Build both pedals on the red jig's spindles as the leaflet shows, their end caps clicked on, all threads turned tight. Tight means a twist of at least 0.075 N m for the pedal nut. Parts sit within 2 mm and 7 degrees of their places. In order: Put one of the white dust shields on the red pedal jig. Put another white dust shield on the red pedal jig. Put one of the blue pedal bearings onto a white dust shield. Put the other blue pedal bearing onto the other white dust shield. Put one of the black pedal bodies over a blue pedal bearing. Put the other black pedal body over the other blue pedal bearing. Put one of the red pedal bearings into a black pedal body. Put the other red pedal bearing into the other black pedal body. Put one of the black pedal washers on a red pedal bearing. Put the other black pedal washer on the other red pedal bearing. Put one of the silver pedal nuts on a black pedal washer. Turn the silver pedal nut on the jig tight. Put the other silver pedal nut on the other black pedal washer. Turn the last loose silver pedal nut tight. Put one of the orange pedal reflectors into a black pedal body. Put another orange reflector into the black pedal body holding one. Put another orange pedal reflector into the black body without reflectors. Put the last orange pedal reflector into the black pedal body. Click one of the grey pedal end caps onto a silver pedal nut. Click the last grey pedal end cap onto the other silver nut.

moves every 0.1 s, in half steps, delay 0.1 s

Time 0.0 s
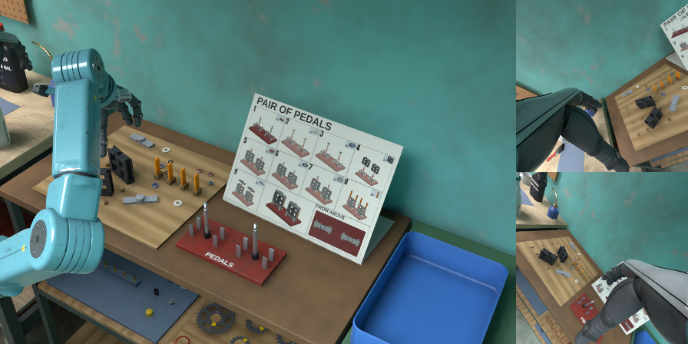C538 R435671496500600500532500595096t515488623i521606624m504606625e431665415 L364671554500600500468500405096t515512623i521394624m504394625e290655529

hold
R495506512500506500500
R490518532500514500500
R483528553500522500500
R480536567500530500500
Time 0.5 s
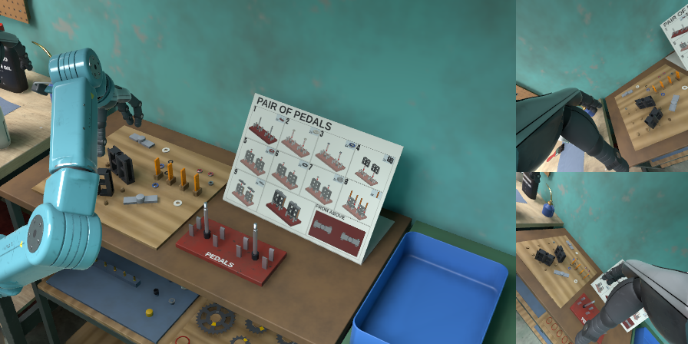C538 R433674502500600500540500591096t515488623i521606624m504606625e429662417 L364671554500600500468500405096t515512623i521394624m504394625e290655529

R480534563500528500500e488468537
R485528549502522500500e502484538
R490518530502514500500e507494526
hold
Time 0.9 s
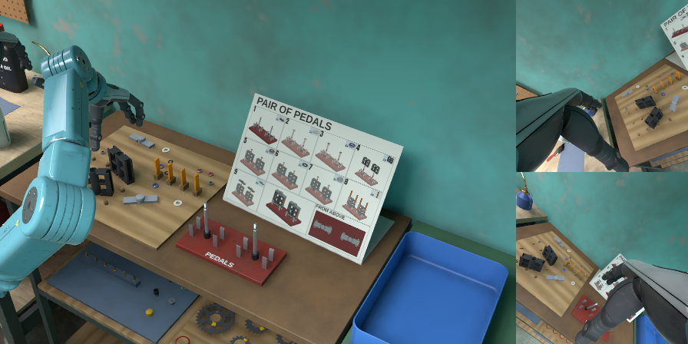C538 R430680512500600500555500584096t515488623i521606624m504606625e428657424 L364671554500600500468500405096t515512623i521394624m504394625e290655529

R498500502
hold
hold
hold
B501495497
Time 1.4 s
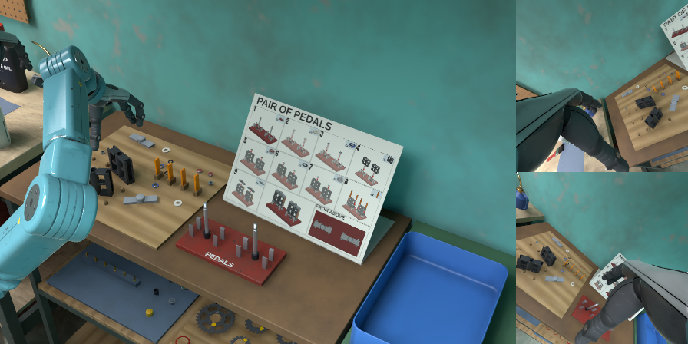C538 R430680513500600500555500583096t515488623i521606624m504606625e428657424 L364671554500600500468500405096t515512623i521394624m504394625e290655529

B504487493
B506477489
B508469485
B510461481
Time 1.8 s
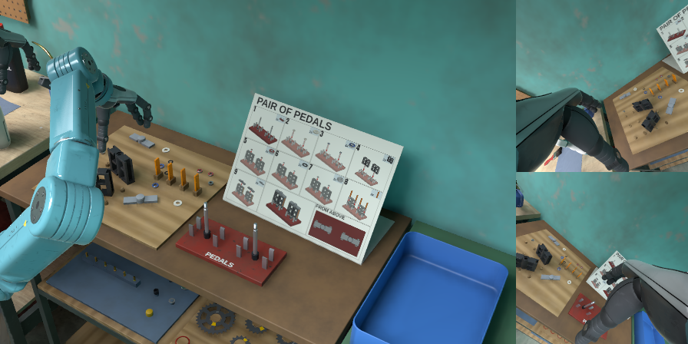C538 R438680509500600500557500582096t515488623i521606624m504606625e437657420 L373671553500600500466500406096t515512623i521394624m504394625e302655529

B512454477
B513448474
B514443471
B515439469
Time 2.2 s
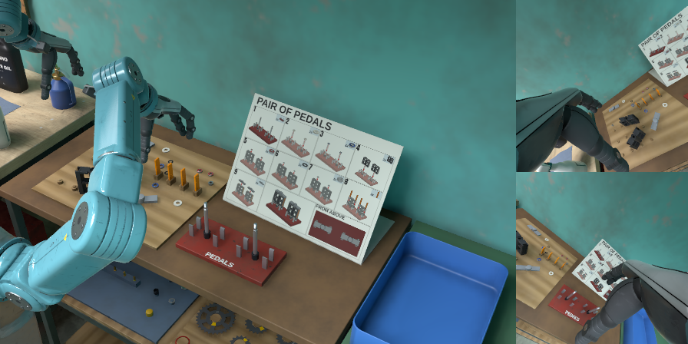C538 R465680498500600500563500578096t515488623i521606624m504606625e458657408 L403671546500600500459500409096t515512623i521394624m504394625e332655527

B515436467
B516434467
B516433466
B516433466
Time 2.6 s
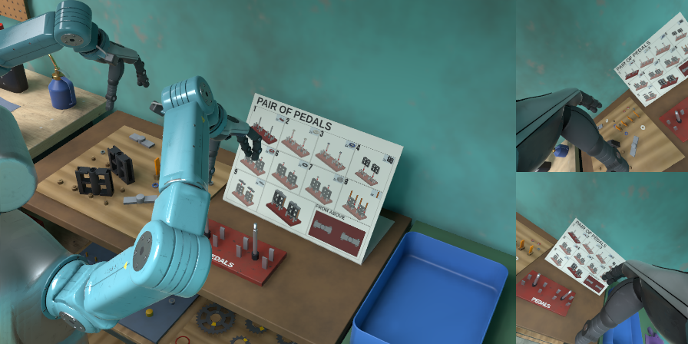C538 R499680480500600500571500571096t515488623i521606624m504606625e483657391 L443671534500600500450500413096t515512623i521394624m504394625e370655522

R500500500 B516435467
B515438469
B514442471
B513447473
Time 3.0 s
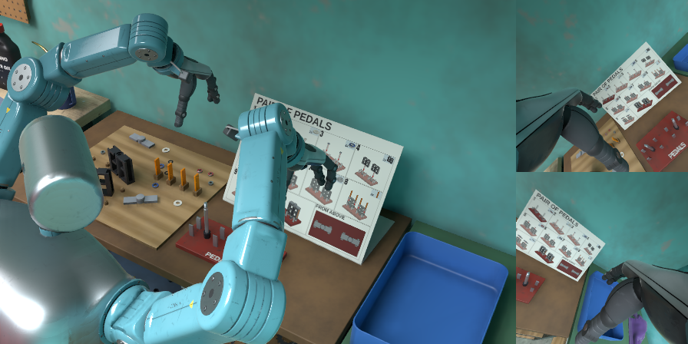C538 R531680458500600500577500563096t515488623i521606624m504606625e506657372 L480671517500600500442500419096t515512623i521394624m504394625e406655513

B512453476
B510460480
B508468484
B506476488
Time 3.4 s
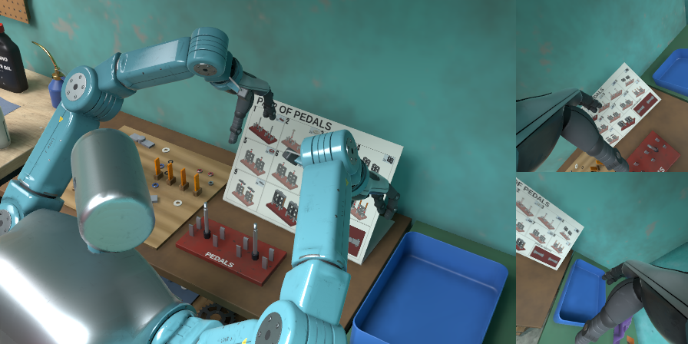C538 R552681441500600500581500558096t515488623i521606624m504606625e520657358 L506671504500600500436500423096t515512623i521394624m504394625e429655505

B504484492
hold
hold
hold
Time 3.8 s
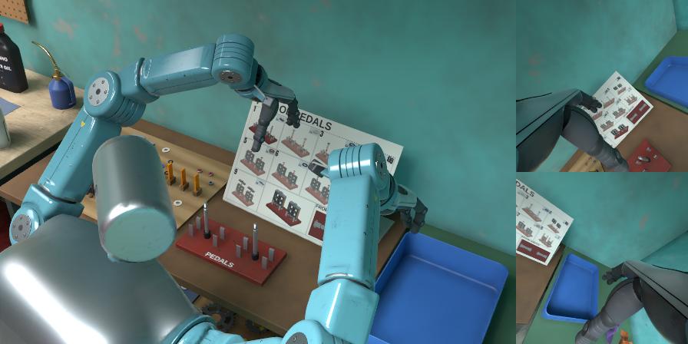C538 R558681436500600500583500556096t515488623i521606624m504606625e523657355 L513671499500600500435500424096t515512623i521394624m504394625e434655503

hold
hold
hold
hold
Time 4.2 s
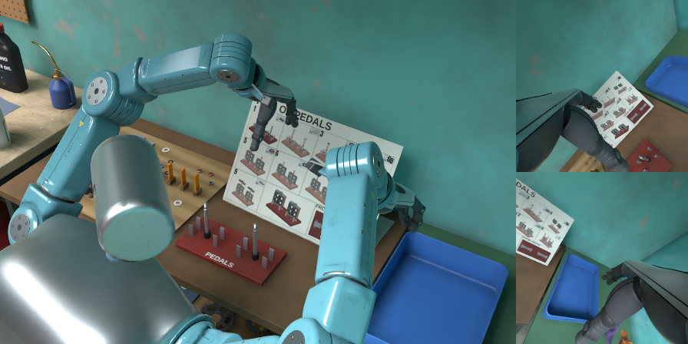C538 R558680436500600500583500556096t515488623i521606624m504606625e523657355 L512671500500600500435500424096t515512623i521394624m504394625e434655504

hold
Li499500500m500504500
Li498500500m500524497
Li496500500m501551480
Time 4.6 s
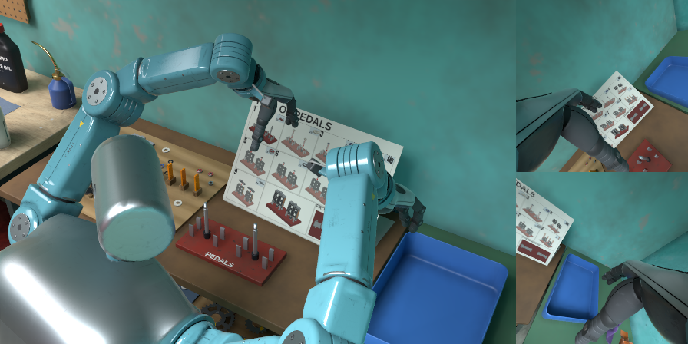C538 R558680436500600500583500556096t515488623i521606624m504606625e523657355 L512671500500600500435500424096t515512623i521394624m504396625e434655504

Li495500500m502556456
Lm502536456
Lm501514472
Lm501503491
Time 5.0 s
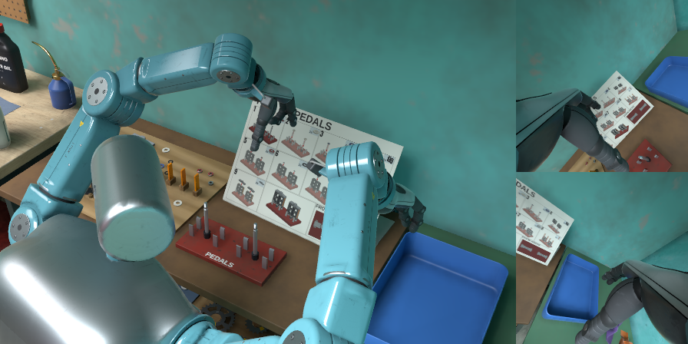C538 R557680436500600500583500556096t515488623i521606624m504606625e523657355 L512671500500600500435500424072t515512623i516396624m506455582e434655504

Lm500501494
L498502500t500499501i500503501
L485516511500494498500t500493501i500508501
L468534526498486494500t500488502i500513501
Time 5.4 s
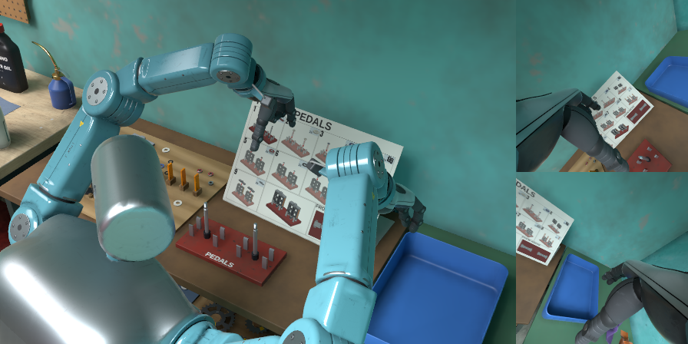C538 R558680436500600500583500556096t515488623i521606624m504606625e523657355 L512672500500600500435500424070t515512623i515398625m506456575e433655505

L454552541499478490500t500487501
L443564549497474490500t500489501
L437568553497470490500i500506491e432518562
L435570554497470490500t500498497i500510484e431518554
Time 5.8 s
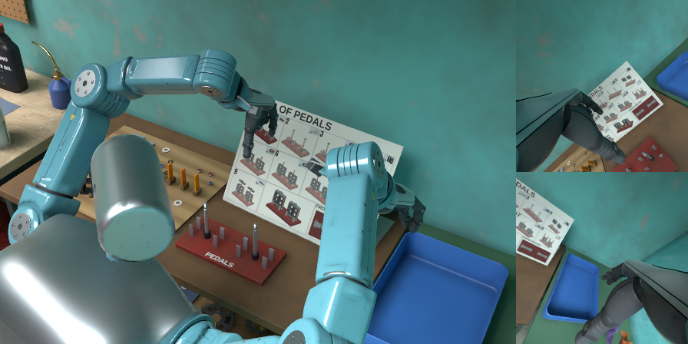C538 R557680436500600500583500556096t515488623i521606624m504606625e523657355 L502683508507600499448503414049t515497626i516410626m506456574e420658519

L435570552499470490500t500495493i500510483
L437570553499470490500t500491486i501509489
L437570553499470490500t500490484i501508496
L437568553497472490500t500490487i500503499
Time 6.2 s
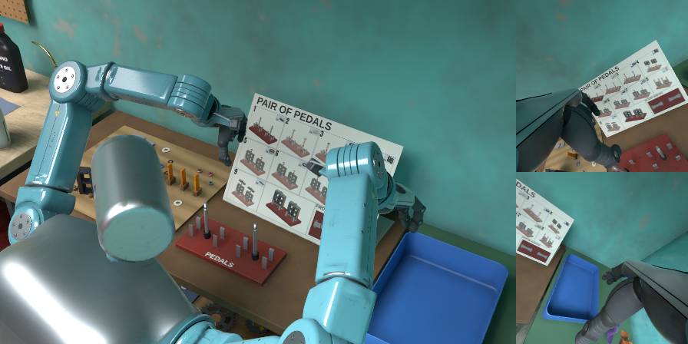C538 R557680436500600500583500556096t515488623i521606624m504606625e523657355 L489698519516599501469506405034t516489616i516424608m506456574e406664529

L437570551497472490500t500491494i500501499
L437570551499470490500t500497499i501505498m500500499e442534529
L437570553499470490500t500500499i500501500m500501500e441536525
L437568553499470490500t501498499
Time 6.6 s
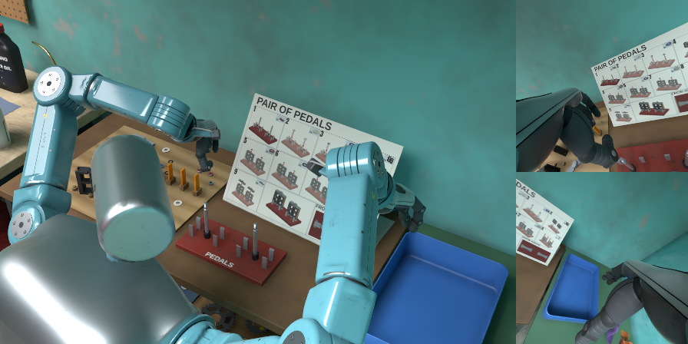C538 R557680436500600500583500556096t515488623i521606624m504606625e523657355 L475712530524597503490506401023t516480607i517429607m506456574e394672535

L437570553499470490500t501491497i501507498m500500499
L437570551499470488500t500500499i500501500m500500501
L437570551499472488500t500501500i500501500
L437570551497472490500t500501501i499496502m500500501
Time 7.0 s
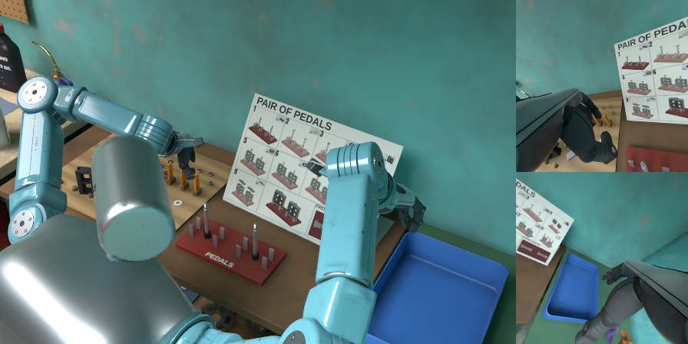C538 R558680436500600500583500556096t515488623i521606624m504606625e523657355 L462727541531595508511505401018t516477605i517432606m506457574e381683540

L437570551497470490500e442554505
L439570551499470490500e444548499
L448558543500476492500
L460544532500482494500
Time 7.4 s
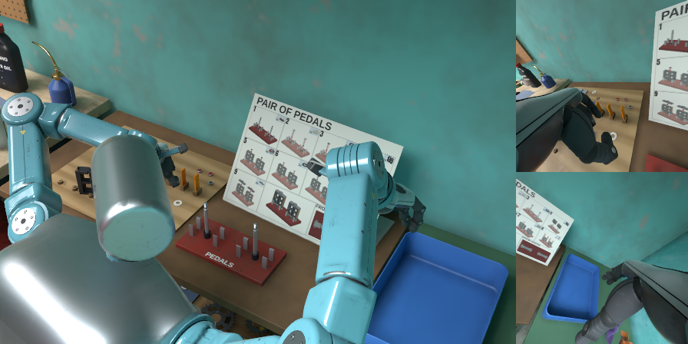C538 R557680436500600500583500556096t515488623i521606624m504606625e523657355 L450741552536592513532501405019t516477606i517429608m506457574e369694540

L477526519500488496500
hold
L500500500500500500500
hold
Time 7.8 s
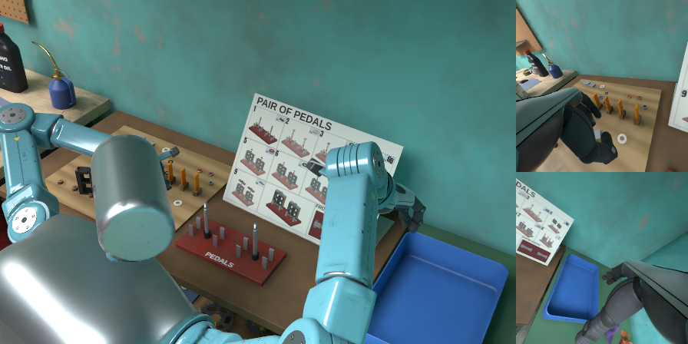C538 R557680436500600500583500556096t515488623i521606624m504606625e523657355 L445746555538591516538500408019t516477606i517429608m506457574e366697539

L500500500
hold
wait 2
L502522500500504500500
L504546500500510500500
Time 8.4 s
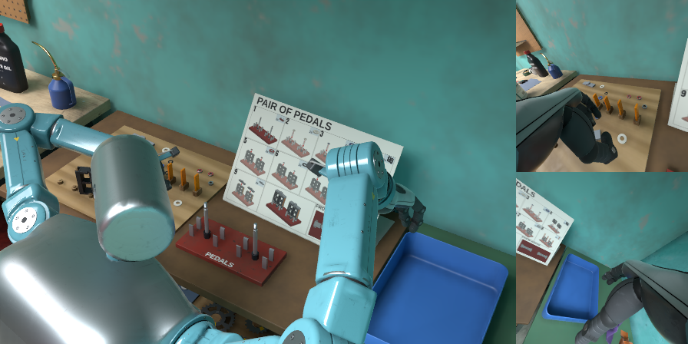C538 R557680436500600500583500556096t515488623i521606624m504606625e523657355 L446746555538591516538500407019t516477606i517429608m506457574e366698539

L504566500500514500500
L504574500500516500500
L504564500500514500500
L502548500500510500500e494514502
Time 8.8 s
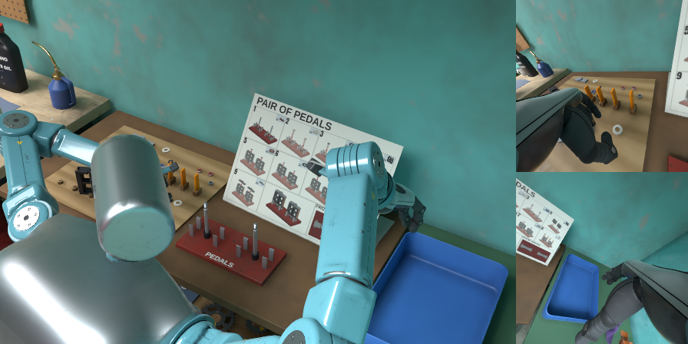C538 R557680436500600500583500556096t515488623i521606624m504606625e523657355 L447760555539592511528500404019t516477606i517429608m506457574e365704540

L500526500500506498500e498504498
hold
hold
hold
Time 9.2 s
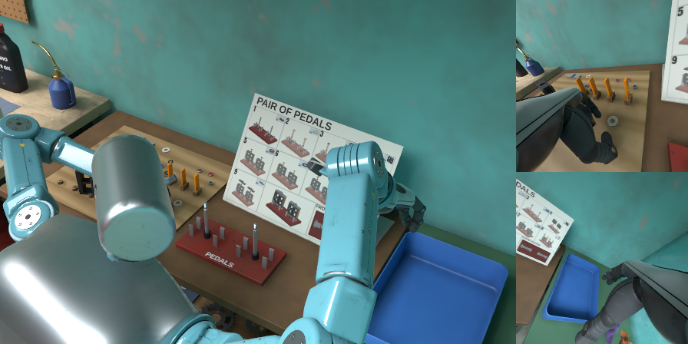C538 R557680436500600500583500556096t515488623i521606624m504606625e523657355 L447764555540591510525500403019t516477606i517429608m506457574e365704540

hold
hold
hold
hold
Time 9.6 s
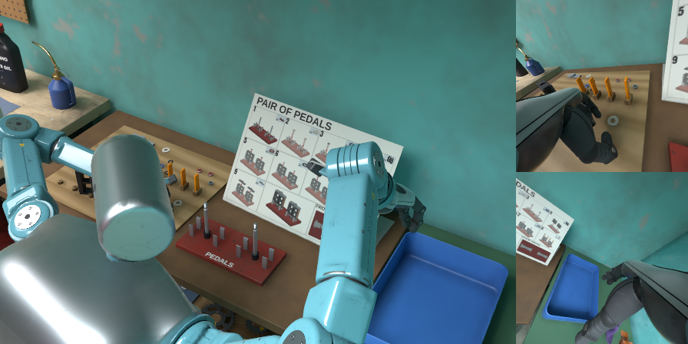C538 R557680436500600500583500556096t515488623i521606624m504606625e523657355 L447764555540591510525500403019t516477606i517429608m506457574e365704540

L511506511
L523510521
L527516524
L521518519
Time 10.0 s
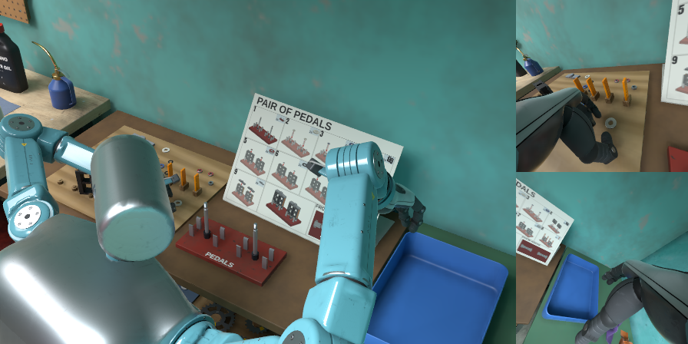C538 R557680436500600500583500556096t515488623i521606624m504606625e523657355 L450766558540591510525500403019t517477606i517429608m506457574e368704541

L511520511
L504518504500500500500
L500514500
L498508498
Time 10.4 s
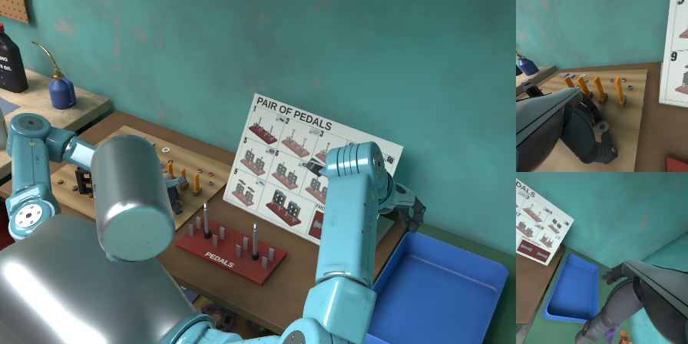C538 R557680436500600500583500556096t515488623i521606624m504606625e523657355 L452769560540591510525500403019t517477606i517429608m506457574e370705542

Lt500501500
Lt500501501
hold
Lt501496501i501505501
hold
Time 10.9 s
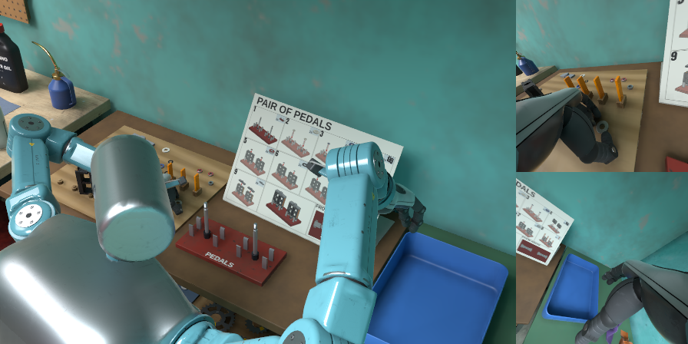C538 R557680436500600500583500556096t515488623i521606624m504606625e523657355 L452769560540591510525500403019t517477606i517429607m506457574e370705542

hold
Lt499497500i500505500
Li500505500
Lt499498500i500505500
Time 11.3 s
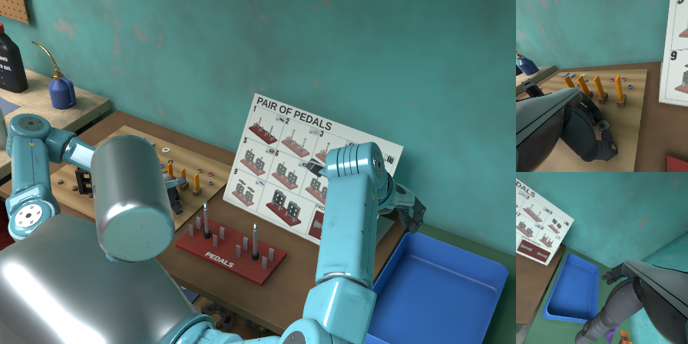C538 R557680436500600500583500556096t515488623i521606624m504606625e523657355 L452769560540591510525500403012t518473606i518435608m506457574e370705542

Lt500497500i501505500
Lt500496500i501505500
Lt499499500i500501500
L500506502t499498499i500502498m500500499
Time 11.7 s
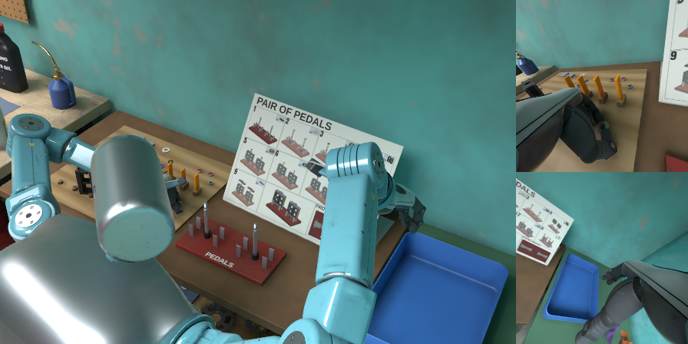C538 R557680436500600500583500556096t515488623i521606624m504606625e523657355 L452769560540591510525500403009t519472607i518439608m506457574e370705542

Lt499497499i500503498m500500497
Lt499497499
Lm500500497
L500504502m500500497
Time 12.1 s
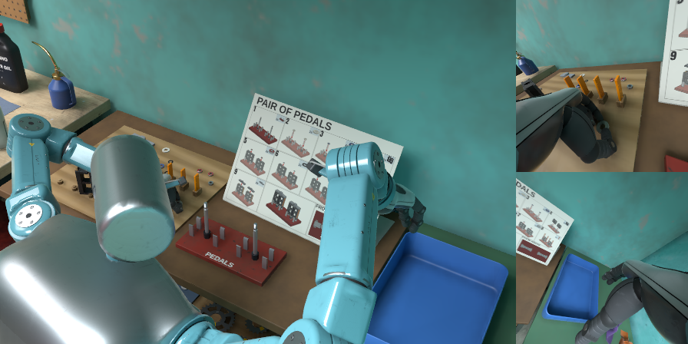C538 R557680436500600500583500556096t515488623i521606624m504606625e523657355 L452769560540591510524500403009t519471607i518438608m506457572e370705542

L500494502
L500476502m500500497
L502444500t499499498m500500497
L508420494500504500500t499500499i500503499e490466493
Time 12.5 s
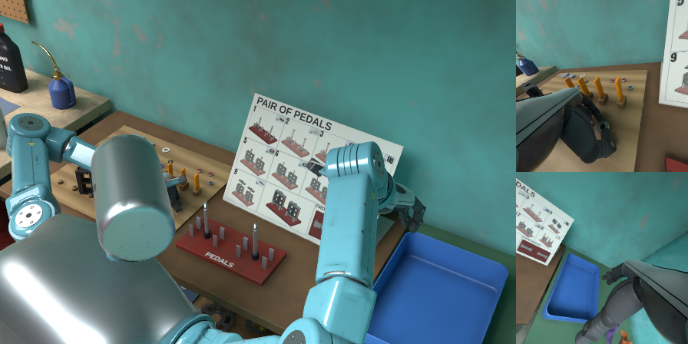C538 R558680436500600500583500556096t515488623i521606624m504606625e523657355 L452766560540591510525500403009t518471607i518438608m506457568e369704542

L535420482500514500500e514458499
L564434467500524500500e540460506
L584446461500532500500m500500501e556464509
L589454455500536500500e560464507
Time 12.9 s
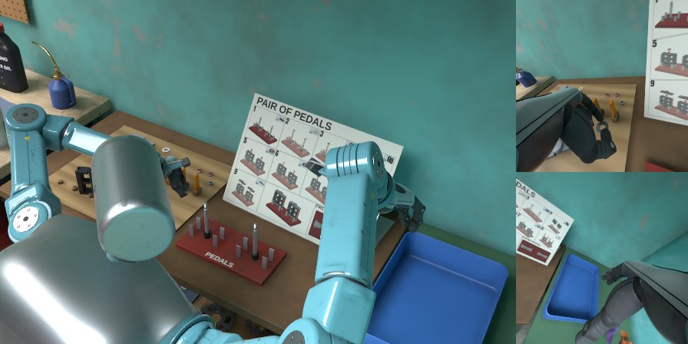C538 R557680436500600500583500556096t515488623i521606624m504606625e523657355 L461751555541591505513500401009t517472607i518438608m506457567e376695542

L589458451500536500500e560466505
L587456447500536500500t500499499e560466501
L580454438500538500500t500497499i501504499e556468497
L572454430500538500500m500499499e550470495
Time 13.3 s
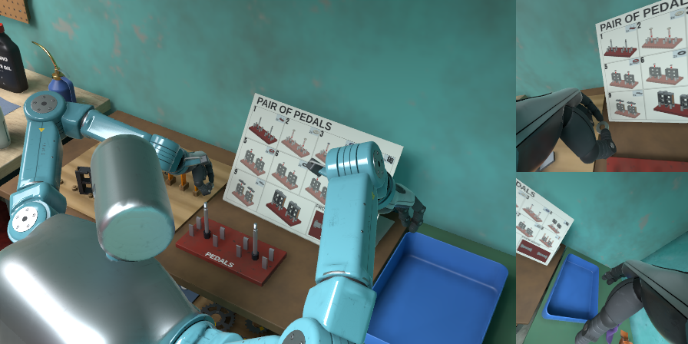C538 R557680436500600500583500556096t515488623i521606624m504606625e523657355 L479741544540592495487500401009t517472607i518438608m506457568e389688543

L562454423500538498500i501505498m500499498e542470492
L555456417500538498500t500497498
L549454413498538498500m500500498
L543460412498536500500
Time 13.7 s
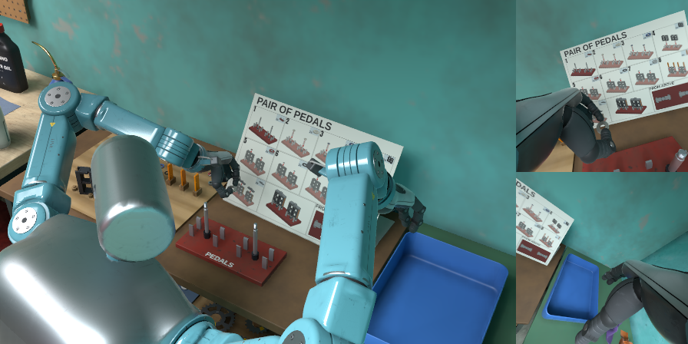C538 R557680436500600500583500556096t515488623i521606624m504606625e523657355 L492732527537591484460500408009t518471607i518438609m506456566e398682541

L537484418500532500500e543482488
L532512430500528500500e540496494
L518538459500518500500t500498498e526512503
L507550486t500499498i501504498m500500501e516520507
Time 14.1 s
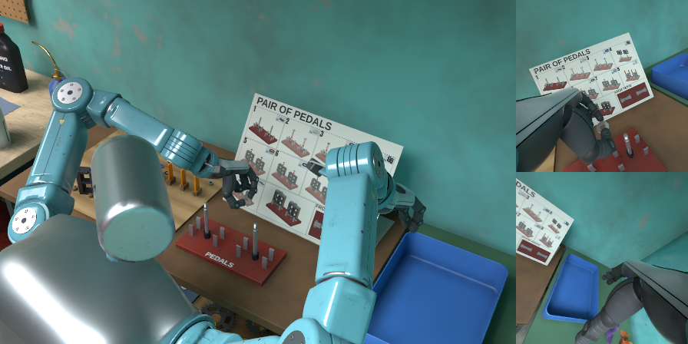C538 R558680436500600500583500556096t515488623i521606624m504606625e523657355 L500730511533592477441500419009t518471607i518438609m506456565e406681540

L500536498m500500502e508518506
L500514500e502510504
Lt499499499i500504498m500500502e498502502
hold
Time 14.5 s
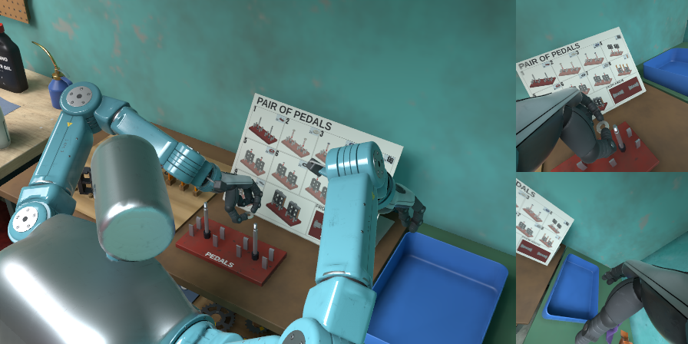C538 R558680436500600500583500556096t515488623i521606624m504606625e523657355 L500736510532591476440500420009t518471606i518438609m506456567e407683540

hold
hold
hold
L513504489500500494500
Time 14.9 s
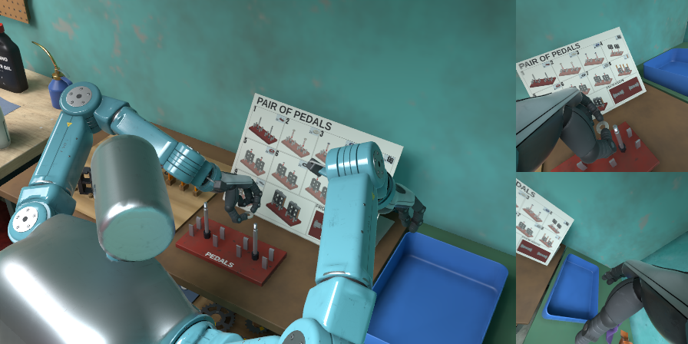C538 R558680436500600500583500556096t515488623i521606624m504606625e523657355 L500736511532591476440500420009t518471607i518438609m506456567e407683540

L523506479503500488500
L521512481
L511514491502500496500
L504516496
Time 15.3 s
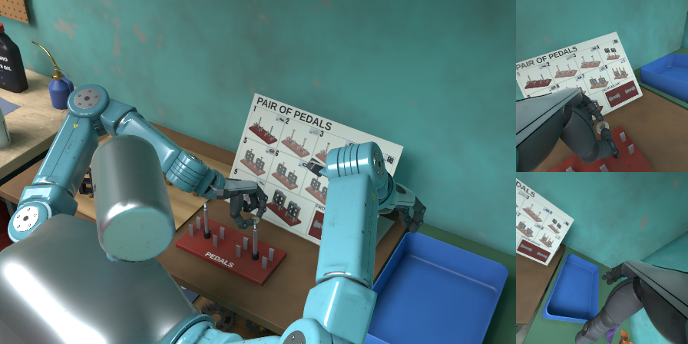C538 R558680436500600500583500556096t515488623i521606624m504606625e523657355 L504738508537590477440505420009t518471607i518438609m506456567e412685540

L500520498
L500536500
L500552500e510524507
L500564500e514530507
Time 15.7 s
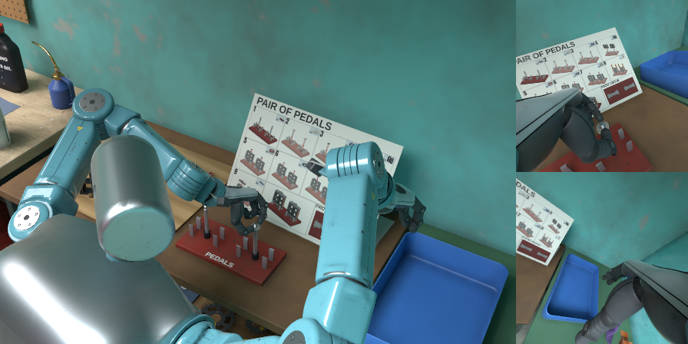C538 R557680436500600500583500556096t515488623i521606624m504606625e523657355 L504745507538590477440505420009t518471607i518438609m506456567e413689541

L500568500
L500568500
L500564500
L500546500
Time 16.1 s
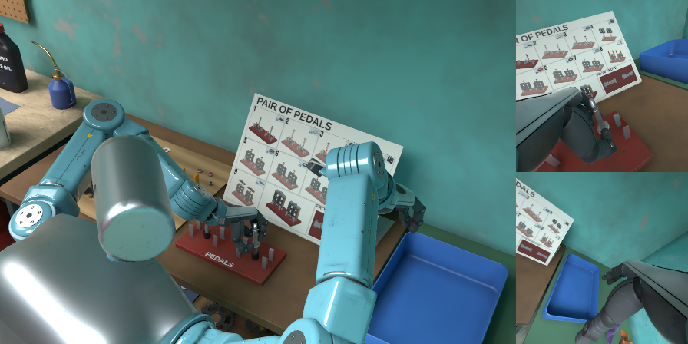C538 R557680436500600500583500556096t515488623i521606624m504606625e523657355 L504759507538590477440505420009t518471607i518438609m506456567e416698543

L500528500
L500512500e502502500
hold
hold
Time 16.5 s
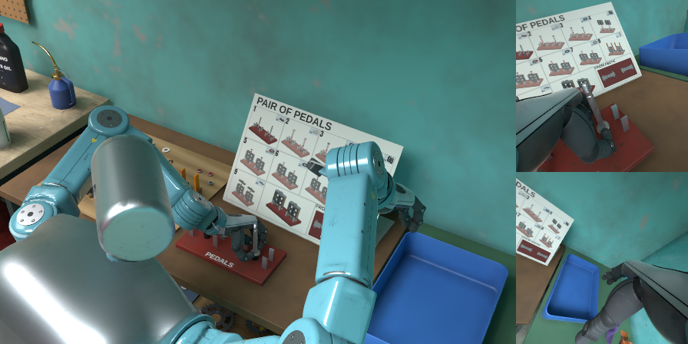C538 R557680436500600500583500556096t515488623i521606624m504606625e523657355 L504763507538590477440505420009t518471607i518438608m506456567e417700543

hold
Li501503499
Lt500499500i500501500
Lt500501500i500499500
L500498500t500502500i500498500
